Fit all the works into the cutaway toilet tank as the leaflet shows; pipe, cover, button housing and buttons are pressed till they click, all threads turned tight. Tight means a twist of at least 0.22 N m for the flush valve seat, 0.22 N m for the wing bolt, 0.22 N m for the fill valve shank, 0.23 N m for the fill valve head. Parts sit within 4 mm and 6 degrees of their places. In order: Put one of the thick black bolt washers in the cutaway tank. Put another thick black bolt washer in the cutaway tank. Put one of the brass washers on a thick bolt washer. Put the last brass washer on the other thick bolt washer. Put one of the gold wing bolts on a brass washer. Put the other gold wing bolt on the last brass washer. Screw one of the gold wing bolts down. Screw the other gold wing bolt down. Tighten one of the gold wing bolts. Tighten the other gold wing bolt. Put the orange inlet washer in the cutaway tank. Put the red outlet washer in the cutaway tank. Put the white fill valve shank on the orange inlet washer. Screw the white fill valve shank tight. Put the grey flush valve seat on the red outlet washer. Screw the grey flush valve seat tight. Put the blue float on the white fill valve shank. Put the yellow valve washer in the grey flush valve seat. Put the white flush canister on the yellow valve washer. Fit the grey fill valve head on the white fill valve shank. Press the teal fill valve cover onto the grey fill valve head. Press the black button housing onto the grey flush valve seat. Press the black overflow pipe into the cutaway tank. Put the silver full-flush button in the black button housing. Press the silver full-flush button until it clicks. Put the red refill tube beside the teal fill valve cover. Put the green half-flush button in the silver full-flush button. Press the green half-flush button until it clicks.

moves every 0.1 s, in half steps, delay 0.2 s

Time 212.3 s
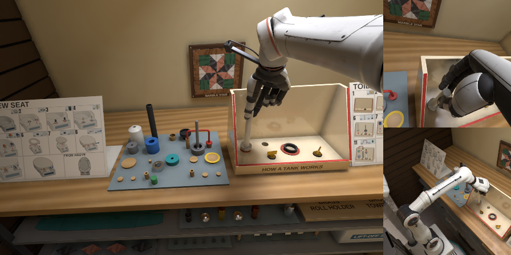C534 R545583398478598504555509583014t521549677i534583678m509587678r486557594l470556584e555523263

R498502496500570500500t502516495i498491497m499492496r500500496l501501496
R498502496498584500500t503515495r500501496
R496502496498594498500r500501496l500501497
R496502496498584498500r500501496l500501497
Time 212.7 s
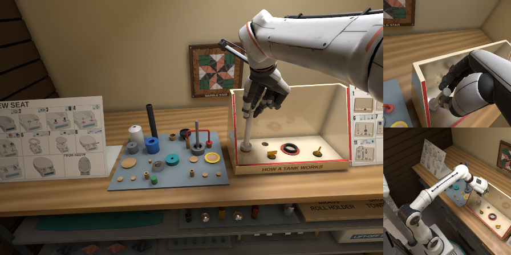C534 R545583398481597514584509553012t521551676i534582678m509587678r486557588l470557579e555522269

R496502496496568498500
R498502498496540500500m500492497r500501496l500501497
hold
R500500496498502502500r500501497l500501497
